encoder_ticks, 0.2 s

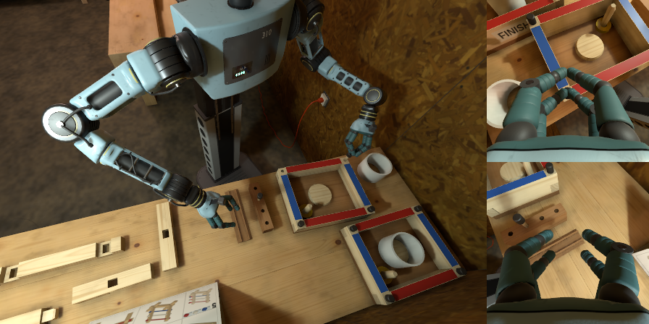R joints -40 73 -4 122 64 -17 74, 381 -261 150, 53 47 -71, 65 -76 -1, 41, tips 18 -29 131, 19 28 131, -19 29 131, -19 -29 132. L joints -11 34 9 104 68 -70 38, 453 295 164, 41 -51 -75, -76 -65 2, 0, tips 19 5 131, 19 -7 131, -19 -7 131, -19 6 131. Torso joints 836. Base. Camera 571 -379 906, -39 32 -86, 58 81 4
1591,2879,2008,3431,2782,1850,2895,41,18,-29,131,19,28,131,-19,29,131,-19,-29,132,1928,2440,2152,3234,2821,1246,2476,0,19,5,131,19,-7,131,-19,-7,131,-19,6,131,836,0,0,2048

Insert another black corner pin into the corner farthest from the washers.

1592,2879,2008,3431,2781,1849,2895,40,18,-28,131,19,28,131,-19,29,131,-19,-28,132,1930,2430,2140,3206,2816,1264,2453,0,19,1,129,19,-2,129,-19,-2,129,-19,1,129,836,0,0,2048
